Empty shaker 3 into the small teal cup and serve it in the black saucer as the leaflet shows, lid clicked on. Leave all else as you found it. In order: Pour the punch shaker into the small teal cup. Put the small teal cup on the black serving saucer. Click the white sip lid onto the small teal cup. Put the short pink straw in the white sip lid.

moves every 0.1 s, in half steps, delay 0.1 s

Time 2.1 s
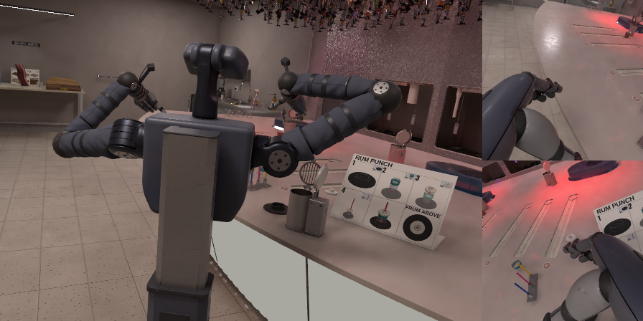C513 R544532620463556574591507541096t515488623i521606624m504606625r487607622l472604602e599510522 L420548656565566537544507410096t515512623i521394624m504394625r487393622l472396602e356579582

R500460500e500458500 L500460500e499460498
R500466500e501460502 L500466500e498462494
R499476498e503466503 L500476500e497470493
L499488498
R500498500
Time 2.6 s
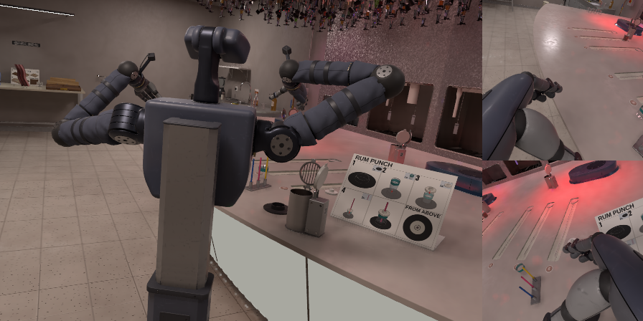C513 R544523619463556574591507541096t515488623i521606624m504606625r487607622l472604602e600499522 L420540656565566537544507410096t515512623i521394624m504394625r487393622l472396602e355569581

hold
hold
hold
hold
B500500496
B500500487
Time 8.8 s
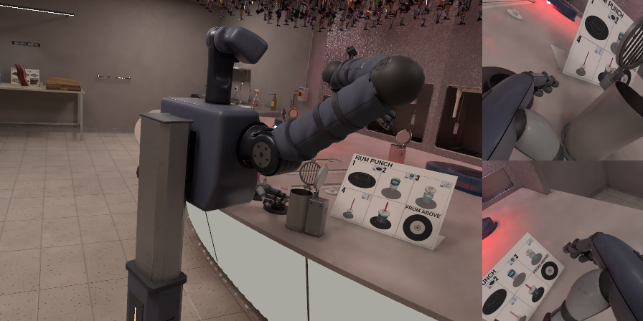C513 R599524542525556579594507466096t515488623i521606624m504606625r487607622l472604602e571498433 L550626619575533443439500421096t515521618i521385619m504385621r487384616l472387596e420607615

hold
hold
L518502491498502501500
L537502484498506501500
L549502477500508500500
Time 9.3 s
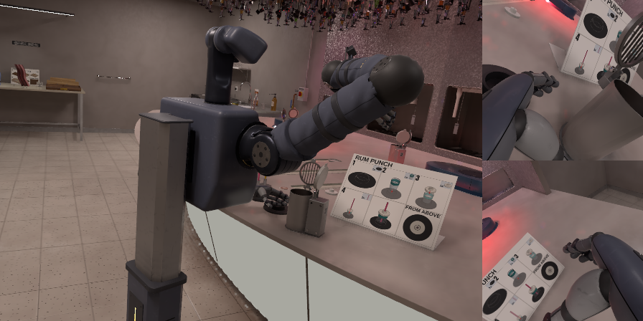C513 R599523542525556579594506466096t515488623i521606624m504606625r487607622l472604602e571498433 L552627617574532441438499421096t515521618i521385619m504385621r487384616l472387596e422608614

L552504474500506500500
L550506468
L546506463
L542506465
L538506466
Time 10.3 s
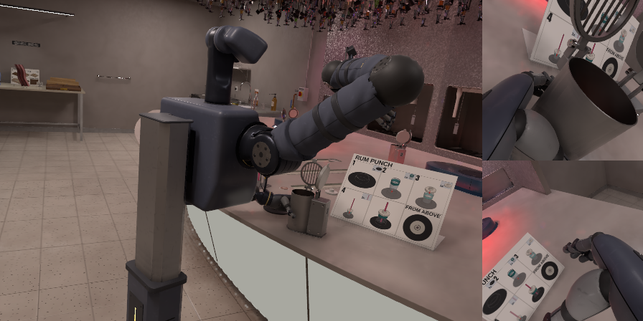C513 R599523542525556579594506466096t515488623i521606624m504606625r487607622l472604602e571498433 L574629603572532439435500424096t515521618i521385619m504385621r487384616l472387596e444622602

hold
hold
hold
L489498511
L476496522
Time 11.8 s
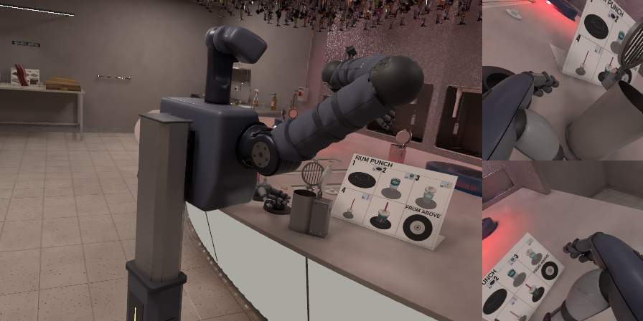C513 R599523542525556579594506466096t515488623i521606624m504606625r487607622l472604602e571498433 L550627619575534443440501420096t515521618i521385619m504385621r487384616l472387596e422609613

hold
hold
L518500491500502500500
L537500484500504500500
L550502479500506500500
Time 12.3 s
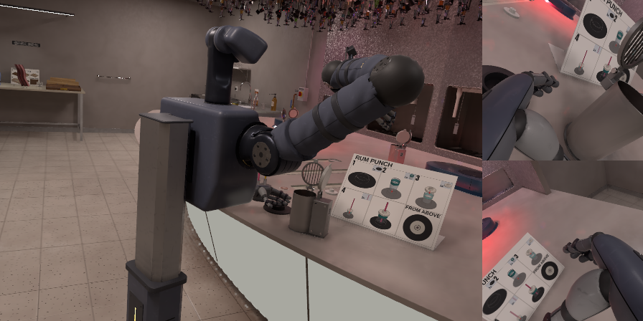C513 R599523542525556579594506466096t515488623i521606624m504606625r487607622l472604602e571498433 L553626618574532442438500421096t515521618i521385619m504385621r487384616l472387596e422608615

L555502477500506500500
L552504469
L548506462
L541506463
L538504466
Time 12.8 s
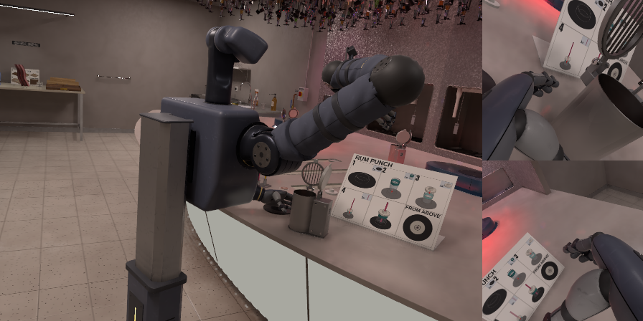C513 R599523542525556579594507466096t515488623i521606624m504606625r487607622l472604602e571498433 L567628610572532439436500424096t515521618i521385619m504385621r487384616l472387596e435616610

L532506473
L527506477
L524504480
L523502481
L513502489
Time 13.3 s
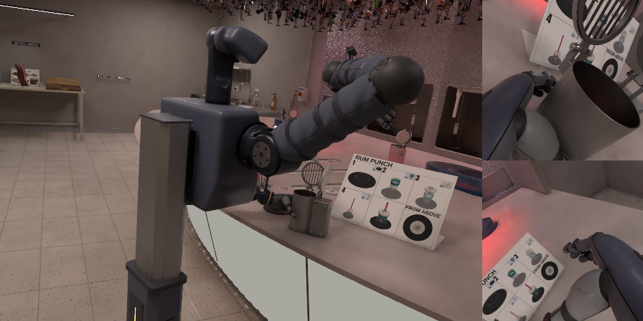C513 R599523542525556579594507466096t515488623i521606624m504606625r487607622l472604602e571498433 L575629603572532439436500423096t515521618i521385619m504385621r487384616l472387596e445622602

hold
L502500499
hold
Li500506503m500504502r500504503l500504503
Li500507504m500505503r500505503l500505504
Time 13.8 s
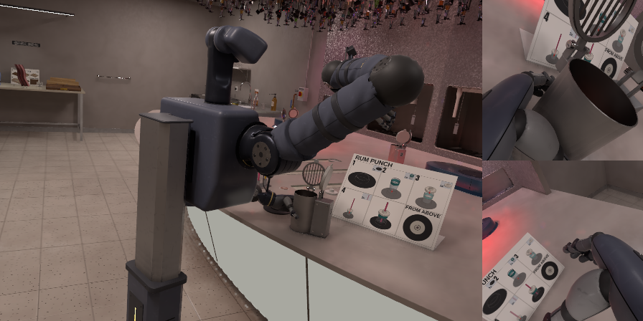C513 R599523542525556579594506466096t515488623i521606624m504606625r487607622l472604602e571498433 L576629602573532439436500423096t515521618i521385619m504385621r487384616l472387596e446623601

Li500507504m500505503r500506503
Li500506503m500505503r500506503l500504503
Li500506502m500505502r500505502l500507504
Li500506502m500505501r500504502l500506504
Li500503501m500505500r500504501
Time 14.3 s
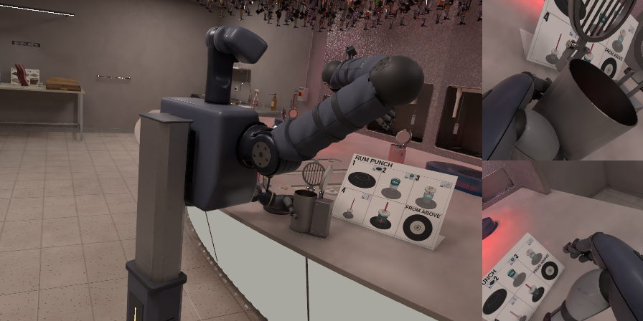C513 R599523542525556579594506466096t515488623i521606624m504606625r487607622l472604602e571498433 L576629602573532439436500423096t515521618i521396625m504393625r488393621l472396602e446623601

Li500506500m500506500r500506500
Lm500506500l500502501
Li500504500m500506500r500504500l500503502
Li500505500m500506500r500505500
Li500505500m500506500r500505500l500502501
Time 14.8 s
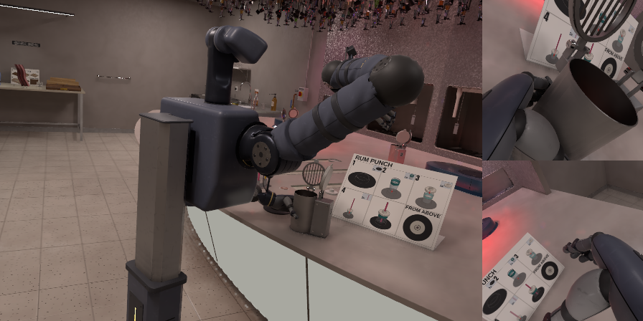C513 R599523542525556579594507466096t515488623i521606624m504606625r487607622l472604602e571498433 L576629602572532439436500423096t514522618i521403625m504402625r488400622l472400605e446623601

Lm500506500r500505500l500504502
Li500505500m500505500r500505500l500505502
Li500505500m500505500r500505500
Li500505500m500505500r500505500l500503501
Li500505500m500505500r500505500l500507502
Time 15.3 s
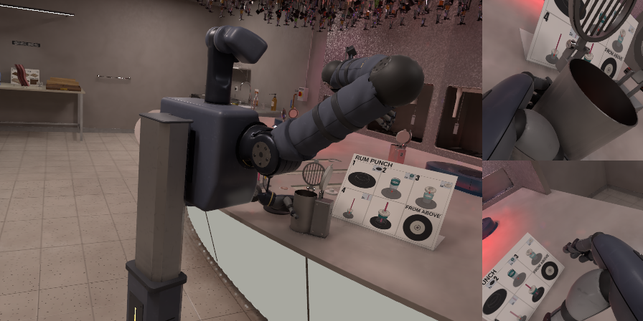C513 R599523542525556579594506466096t515488623i521606624m504606625r487607622l472604602e571498433 L576629602573532439436500423095t515522618i521412625m504411625r488408621l472407608e446623601

Li500505500m500505500r500505500l500509501
Li500505500m500500501r500505500
Lt500492503m500502500r500507500l500504500
Lt500476506i500511499m500506499r500503500
Lt500462506i500520497m500511498r500505500l500504501
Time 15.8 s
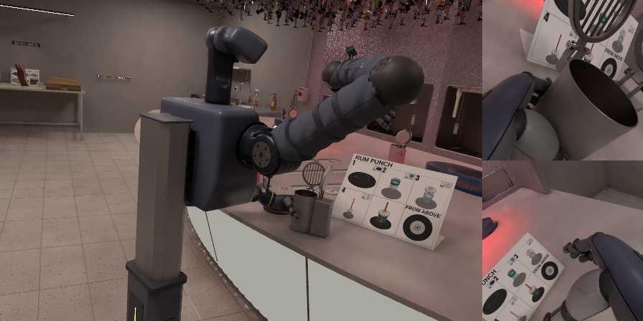C513 R599523542525556579594507466096t515488623i521606624m504606625r487607622l472604602e571498433 L576629602573532439436500423088t515518619i521416625m504414625r488414622l472415609e446623601

Lt500464504i500523497m500513498r500507500l501505501
Lt499469502
Lr501508500l501505501
Lt497470501i499526496
Lt496471501
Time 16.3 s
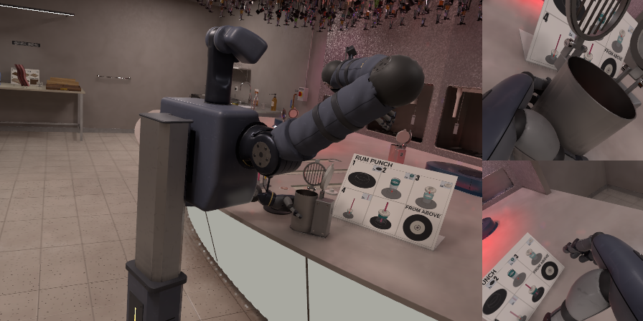C513 R599523542525556579594507466096t515488623i521606624m504606625r487607622l472604602e571498433 L576629602573532439436501423079t518507623i521415625m504413625r488412622l472415609e446623601

L502498499
L500488500
L500472500497500499500t495472501l502505501
L503450501497500497500e504496509
L500436500496500495500e508496510
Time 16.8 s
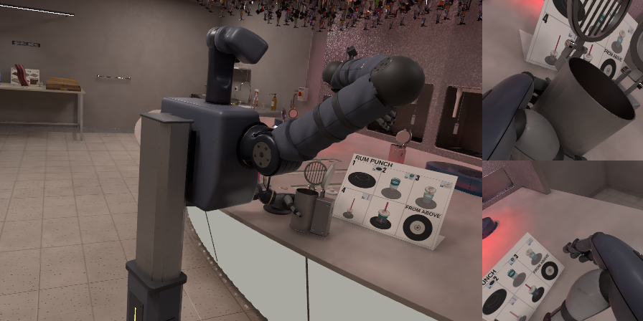C513 R599524542525556579594507466096t515488623i521606624m504606625r487607622l472604602e571498433 L576626602572532439436499423079t516507623i520414625m503412626r487412622l471414609e446623600

L498436501
L497446499t495473501r501507500l503505501
L499466498
L500486500
hold
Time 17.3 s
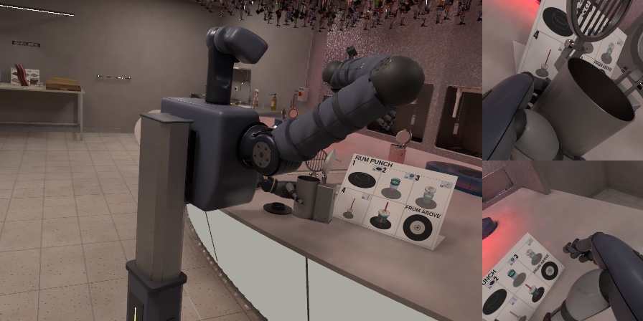C513 R599524542525556579594507466096t515488623i521606624m504606625r487607622l472604602e571498433 L576614602573530439436499423079t514507623i520414625m503412626r487411622l472413609e449623601

hold
hold
Lt496474501l502505501
L497496497
hold
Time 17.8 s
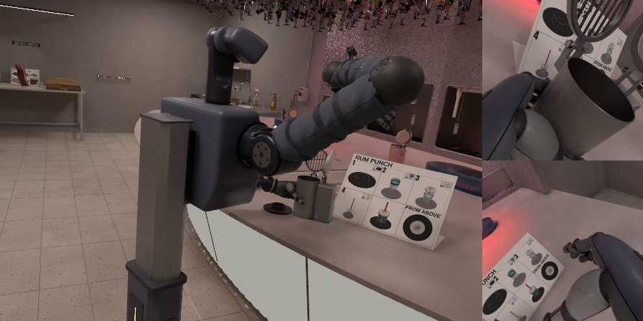C513 R599524542525556579594507466096t515488623i521606624m504606625r487607622l472604602e571498433 L576614602573530439436499423079t514507623i520414625m503412626r487411622l472413609e449623601

L497494499
L497494499
hold
hold
Lt498475501 B500500498
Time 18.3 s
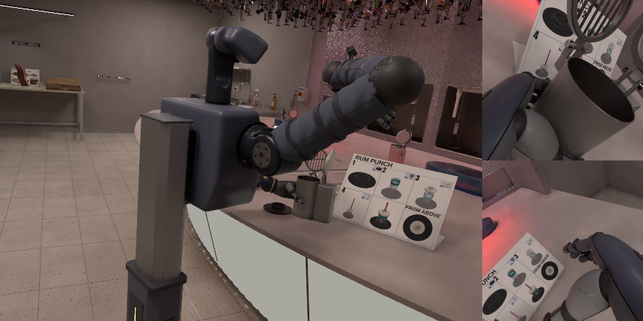C513 R599524542525556579594507466096t515488623i521606624m504606625r487607622l472604602e571498433 L576614602573530439436499423079t514507623i520414625m503412626r487411622l472413609e448623601

B500500494
B500500488
B500500481
B500500475
B500500469
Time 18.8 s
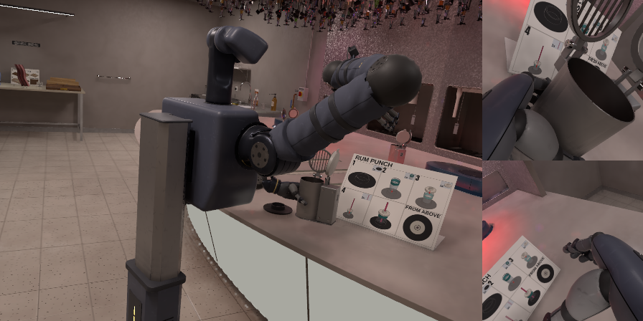C513 R600524537528556578592507462096t515488623i521606624m504606625r487607622l472604602e568498430 L580614598570530436433499426079t514507623i520414625m503412626r487411622l472413609e451623602

R499500496 L499496498 B500500463
L499496498 B500500457
B500500452
R497498497 Lt499474501i500526497l502505501 B500500447
R497498497 B500500442
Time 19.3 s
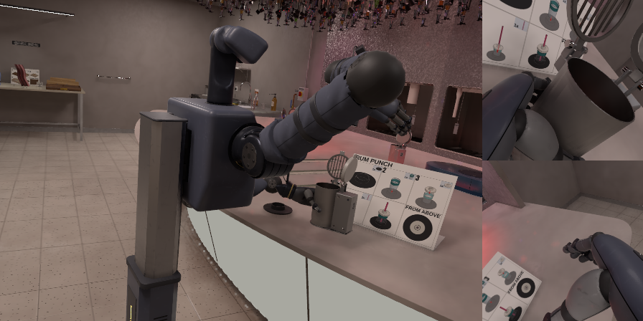C513 R602524517540556573585507448096t515488623i521606624m504606625r487607622l472604602e555499418 L592614580560530426422499437079t514507623i520414625m503412626r487411622l472413609e465623604

B500500437
L499496498 B500500433
B500500429
L497496499499502498500 B500500426
R497498497 B500500423
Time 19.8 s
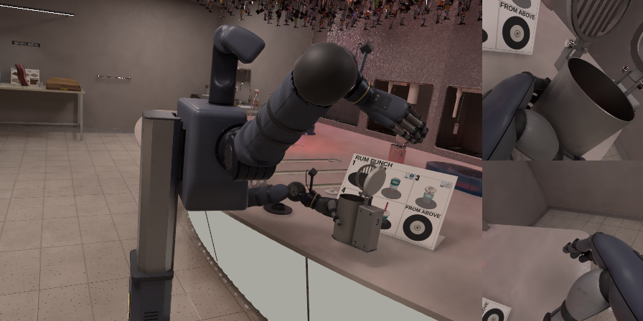C513 R599524486556556560570507429096t515488623i521606624m504606625r487607622l472604602e530499401 L605614550539530413409499459079t515507623i520414625m503412626r487411622l472413609e487623604

B500500420
L497494499 B500500418
B500500416
B500500415
B500500414
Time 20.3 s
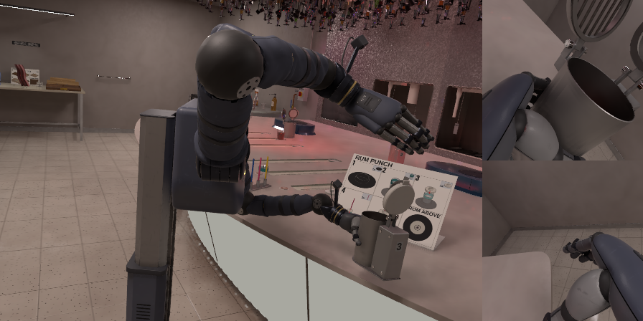C513 R585524449572556541545507411096t515488623i521606624m504606625r487607622l472604602e494499390 L610614509511530405401500489079t515507623i520414625m503412626r487411622l472413609e514623597

B500500414
B500500414
B500500415
B500500416
B500500417
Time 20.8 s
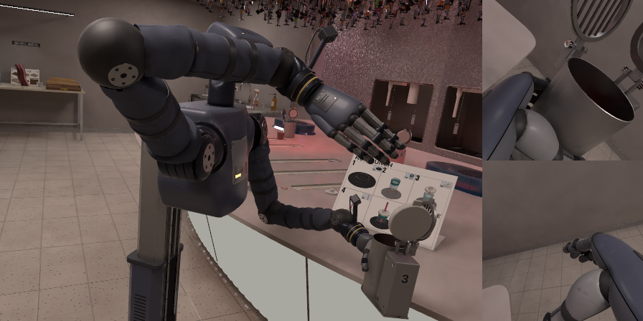C513 R560524418581556516515507401096t515488623i521606624m504606625r487607622l472604602e454499390 L601614467480530407402500521079t515507623i520414625m503412626r487411622l472413609e539623581

B500500419
B500500422
Lm501514499r500507500 B500500425
B500500429
R499500503 B500500433
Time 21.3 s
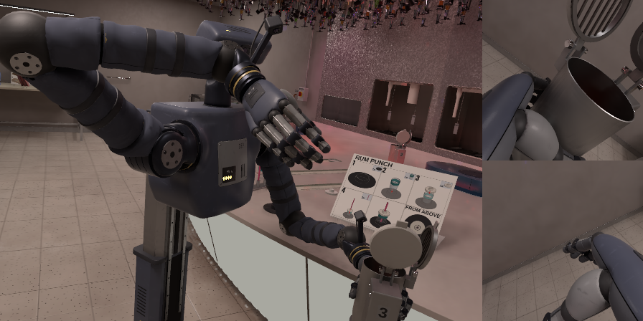C513 R528524398582556491485507401096t515488623i521606624m504606625r487607622l472604602e419499402 L582614432454530417412500548079t515507623i520414625m503412626r487411622l472413609e556623559

B500500437
B500500441
L501496504 B500500446
B500500451
R501498504 B500500457
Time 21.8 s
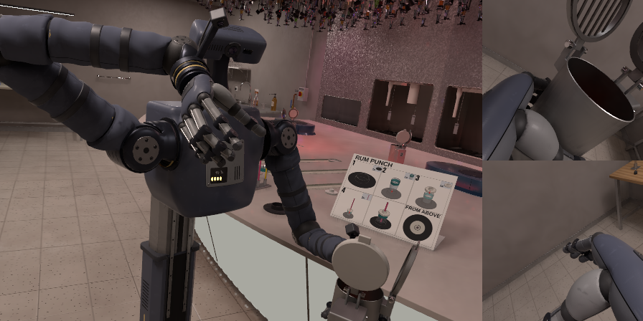C513 R501524389578556473464507407096t515488623i521606624m504606625r487607622l472604602e395499418 L562614411436530429425500567079t515507623i520414625m504412626r487411622l472413609e564623540

B500500463
B500500469
L501496504 B500500475
B500500481
B500500487
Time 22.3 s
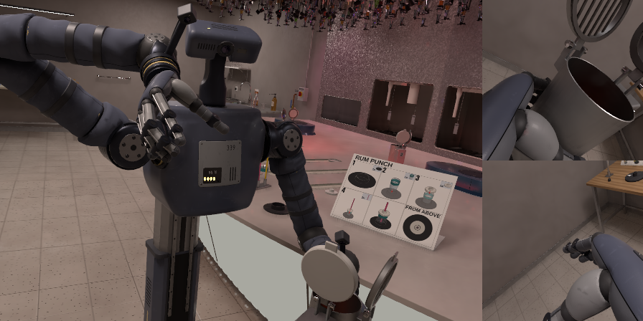C513 R486524387575556464453507412096t515488623i521606624m504606625r487607622l472604602e383499430 L549614401428530437434500575079t515507623i520414625m504412626r487411622l472413609e567622528

R501500502 L501496504500498500500 B500500493
hold
hold
hold
B499500500
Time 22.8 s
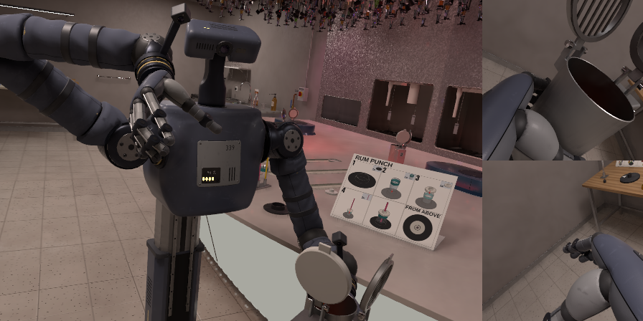C513 R484524387574556463451507413096t515488623i521606624m504606625r487607622l472604602e381499432 L547614400428530438435499576079t515507623i520414625m504412626r487411622l472413609e567623526

B495500500
B490500501
B485500501
B481500502
B476500502
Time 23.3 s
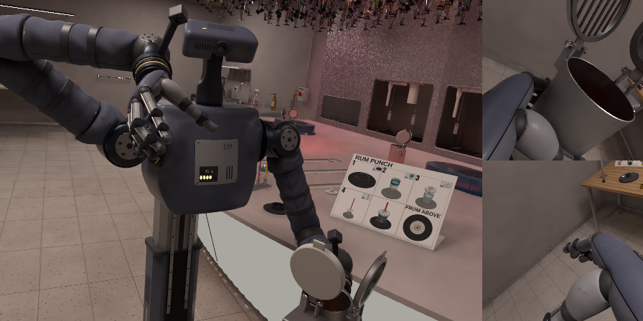C513 R482524390574556463451507413096t515488623i521606624m504606625r487607622l472604602e380499435 L545614404428530438435499576079t515507623i520414625m504412626r487411622l472413609e565623529

B471500502
B467500502
B463500503
B458500504
B454500504
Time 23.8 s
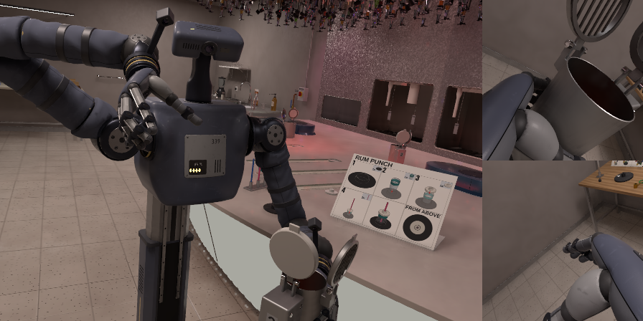C513 R474524405574556463452507413096t515488623i521606624m504606625r487607622l472604602e372499448 L537614419428530437434499575079t515507623i520414625m504412626r487411622l472413609e556623544

B450500504
B447500504
B444500504
B441500505
B437499505
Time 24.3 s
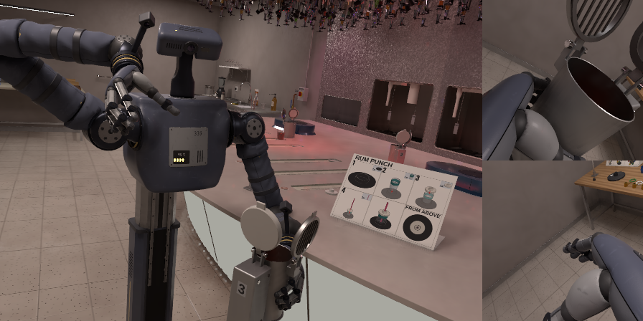C513 R460524429575556464453507412096t515488623i521606624m504606625r487607622l472604602e358499470 L523614444429530436433499574079t515507623i520414625m504412626r487411622l472413609e542623568

B434499505
B432500504
B431500503
B429500505
B427499506
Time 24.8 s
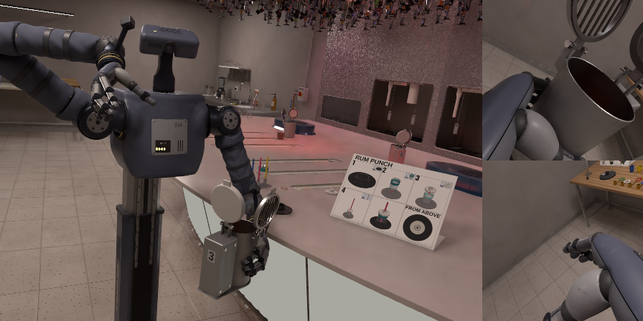C513 R442524460575556466455507411096t515488623i521606624m504606625r487607622l472604602e340499498 L505614476430530435432499573079t515507623i520414625m504412626r487411622l472413609e522623599

B426499506
B425499505
B424500504
B424500504
B424500505
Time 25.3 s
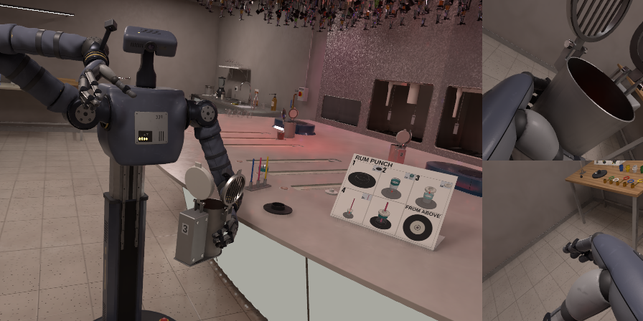C513 R422524494576556467456507410096t515488623i521606624m504606625r487607622l472604602e319499529 L484614511432530434430499572079t515507623i520414625m504412626r487411622l472413609e499623634

B425499507
B426499506
B427500504
B428500503
B429500506
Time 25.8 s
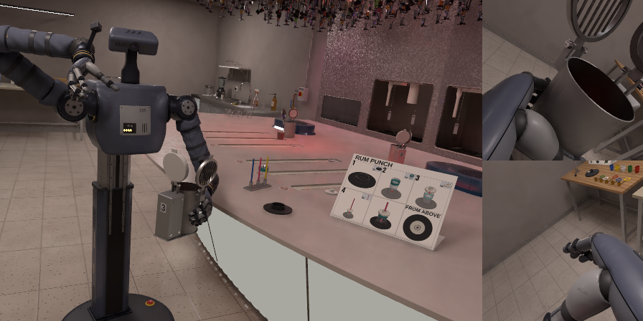C513 R401524527577556469458507409096t515488623i521606624m504606625r487607622l472604602e297499561 L463614545433530432429499570079t515507623i520414625m504412626r487411622l472413609e475623669

B431499506
B434499505
B437500504
B439500503
B442500504
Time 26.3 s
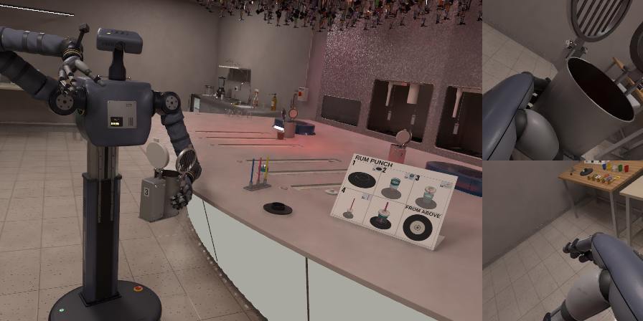C513 R382524556577556470460506409096t515488623i521606624m504606625r487607622l472604602e277499588 L443614576434530431428499569079t515507623i520414625m504412626r487411622l472413609e452623700

B445500504
B449500504
B453500504
B457500504
Lt498473501i501526497m501513498r502507500l501505501 B460500503
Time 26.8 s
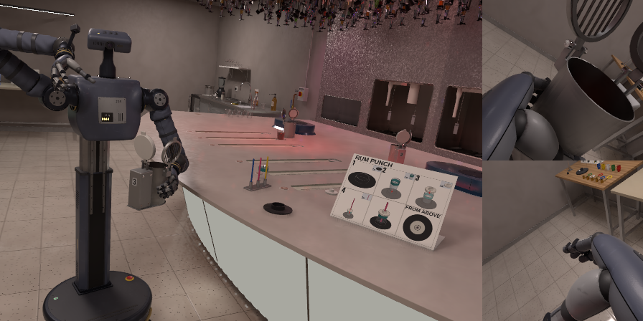C513 R366524579578556471461506408096t515488623i521606624m504606625r487607622l472604602e261499610 L428614599435530430427499568079t515507623i520414625m504412626r487411622l472413609e435623724

B465500503
B469500502
B474500502
B479500502
B484500501
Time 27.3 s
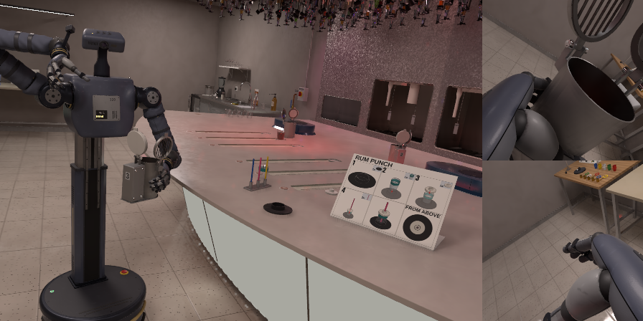C513 R357524592578556472462506408096t515488623i521606624m504606625r487607622l472604602e250499624 L418614613436530429426500567079t515507623i521414625m504412626r488411622l471413609e423623739

L502498499 B488500501
B493500500
hold
hold
hold
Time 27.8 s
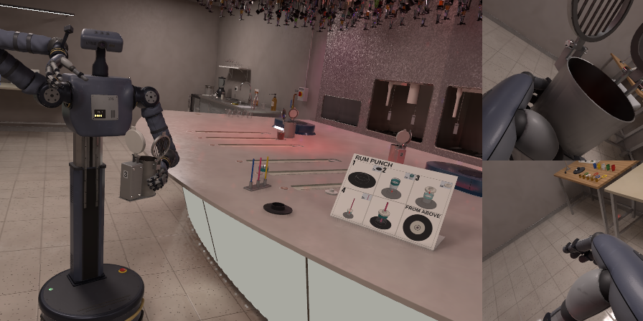C513 R354524596578556472462507408096t515488623i521606624m504606625r487607622l472604602e247499628 L415614617436530429426499567079t515507623i521414625m504412626r488411622l471413609e419623744

hold
hold
L520486507498498501500
L545476511499494503500
L571464513500488504500
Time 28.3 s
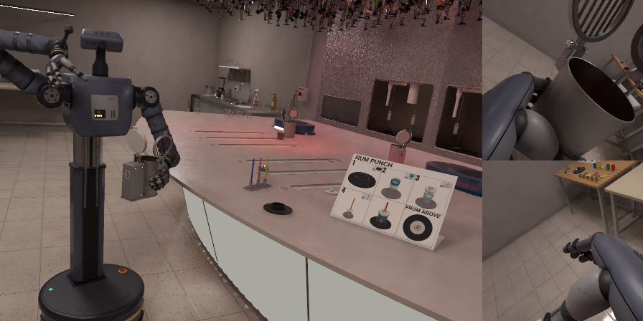C513 R354524595578556472462507408096t515488623i521606624m504606625r487607622l472604602e247499628 L418613617437530429425499566079t515507623i521414625m504412626r488411622l471413609e420622744

L586456518502486506500t499473501r501507500l503505501
L594450522500486506500
L594452528500486506500
L592454533501484508500
L590454538500482506500
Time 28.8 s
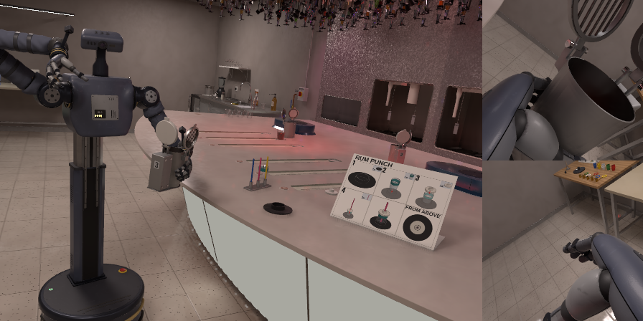C513 R355524595578556472462507408096t515488623i521606624m504606625r487607622l472604602e247499628 L442602623444528422417494556079t515507623i521414625m504412626r488411622l472413609e429618747

L588458545500482506500
L585462553501482508500
L580464564501480508500
L574468570501478508500
L567472579501478508500
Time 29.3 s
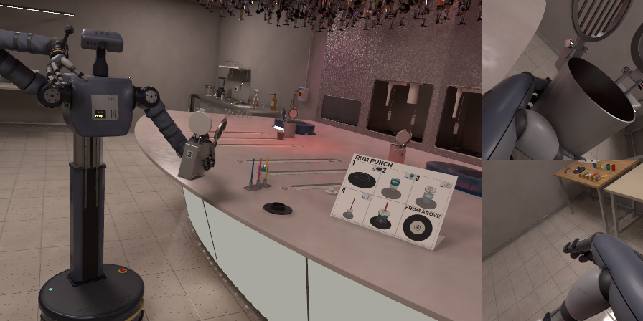C513 R355524595578556472462507408096t515488623i521606624m504606625r487607622l472604602e247499628 L466593636457525413410486540079t515506623i521414625m504412626r488411622l472413609e435612755

L561478586502478510500
L552484591502478510500
L544490597501476508500
L535496602501476508500
L529500604502476510500
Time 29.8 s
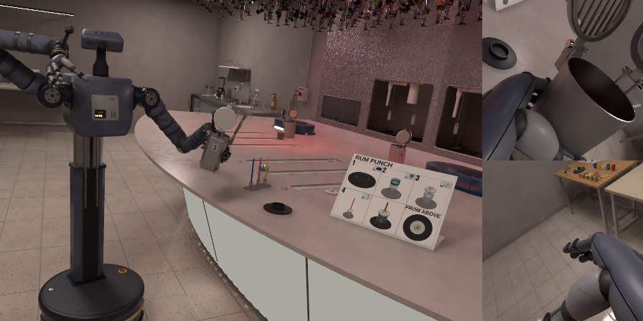C513 R355524595578556472462507408096t515488623i521606624m504606625r487607622l472604602e247499628 L481589661475524406405477520079t515506623i521414625m504412626r488411622l472413609e433609771

L523506605502476510500
L520510604502476510500
L519514604502476510500
L517518605502476510500
L515520606502474510500e437498541
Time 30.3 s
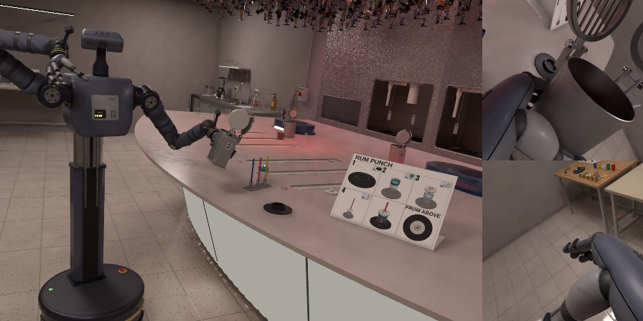C513 R355524596578556472462507408096t515488623i521606624m504606625r487607622l472604602e247499628 L488592689494524403405467498079t515506623i521414625m504412626r488411622l472413609e419608786

L517522605502474510500
L518524602504474509500
L522526601504474511500
L525528600502474512500
L529528598502474512500
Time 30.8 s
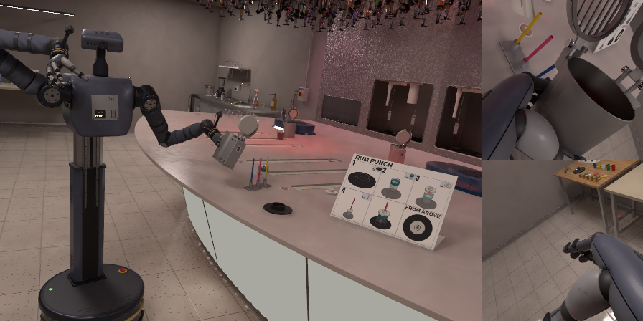C513 R355524596578556472462507408096t515488623i521606624m504606625r487607622l472604602e247499628 L494599716515527405413458475079t515506623i521414625m504412626r488411622l472413609e403608795

L535528596502472512500
L540528594502472510500
L547528589504472509500e500494506
L553526582504472511500e515492505
L562524577504472511500e528494500
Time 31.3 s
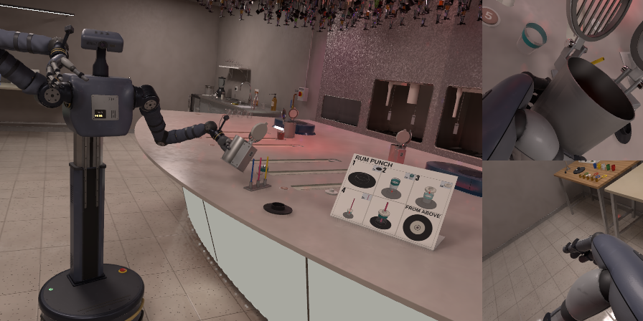C513 R355524596578556472462506408096t515488623i521606624m504606625r487607622l472604602e247499628 L506607742535532412427450453079t515506623i521414625m504412626r488411622l472413609e398607797

L566522571502472512500e539494496
L558516555501476519500e548486497
L546508536497480525500e554478501
L528502517494488530500
L513498506493494533500
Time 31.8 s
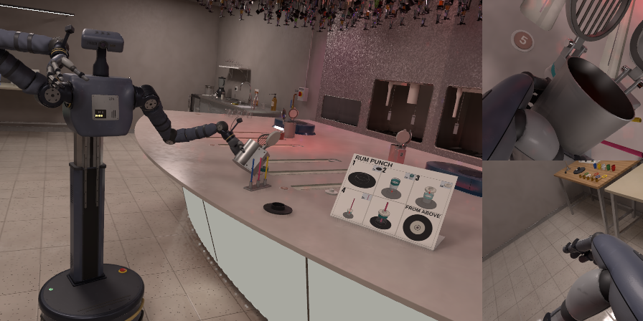C513 R355524596578556472462506408096t515488623i521606624m504606625r487607622l472604602e247498628 L521614757546539420449438440078t516506623i521413625m504412626r488411622l472413609e409604797

L504494500493496533500
L504494499493496533500
L504496499493496533500
L504496499492496531500
L502496499493498526500
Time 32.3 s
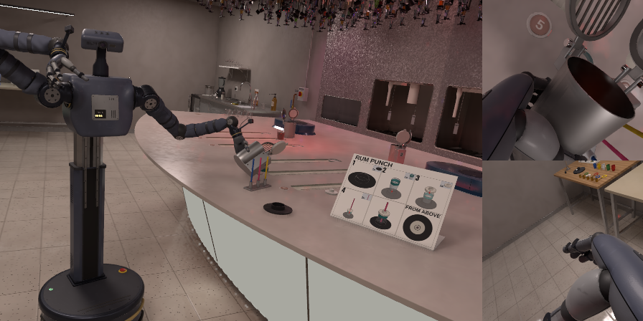C513 R355524596578556472462506408096t515488623i521606624m504606625r487607622l472604602e247499628 L523614757535546419474421444078t517506623i521413625m504412626r488411622l472413609e422596798

L502494499495498519500
hold
L498494501501500502500
hold
hold
